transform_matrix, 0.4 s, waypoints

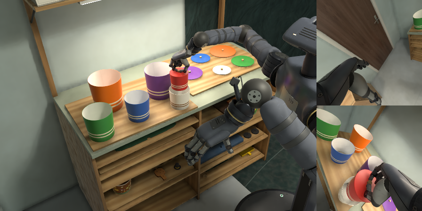R 475 -452 211, 2 -2 -100, 82 -57 3, 2, tips 18 34 106, 19 58 108, 7 45 63, -10 43 55, -22 42 51. L 521 322 406, 0 0 -100, -100 0 0, 96, tips 15 12 123, 21 -106 124, 4 -106 125, -13 -107 122, -28 -104 102. Base. Camera 705 957 1056, -6 -80 -59, -99 12 -6
right matrix: 0.572 0.820 0.022 0.475 0.821 -0.571 -0.018 -0.452 -0.003 0.028 -1.000 0.211; gripper: 0.002; thumb: 0.018 0.034 0.106; index: 0.019 0.058 0.108; middle: 0.007 0.045 0.063; ring: -0.010 0.043 0.055; little: -0.022 0.042 0.051
left matrix: 0.000 -1.000 -0.002 0.521 -1.000 0.000 -0.001 0.322 0.001 0.002 -1.000 0.406; gripper: 0.096; thumb: 0.015 0.012 0.123; index: 0.021 -0.106 0.124; middle: 0.004 -0.106 0.125; ring: -0.013 -0.107 0.122; little: -0.028 -0.104 0.102
base: 0.000 0.000 0.000

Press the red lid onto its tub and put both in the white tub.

right matrix: 0.572 0.820 0.034 0.475 0.820 -0.571 -0.030 -0.451 -0.005 0.045 -0.999 0.158; gripper: 0.000; thumb: 0.018 0.037 0.104; index: 0.019 0.053 0.106; ring: -0.011 0.042 0.056
left matrix: 0.000 -1.000 -0.001 0.521 -1.000 0.000 -0.001 0.322 0.001 0.001 -1.000 0.406
